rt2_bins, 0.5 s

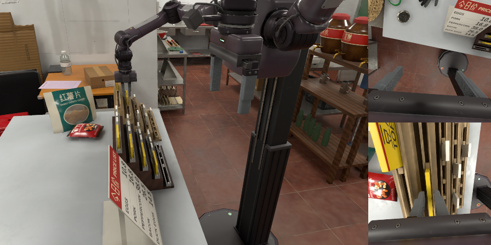R 475 -479 205, 0 0 -100, -99 10 0, 19. L 405 452 547, 0 0 -100, 0 -100 0, 110. Base. Camera 664 895 743, -31 -83 -46, -94 34 3

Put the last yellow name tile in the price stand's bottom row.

0 128 128 124 128 127 128 211 128 128 128 128 128 128 0 128 128 128
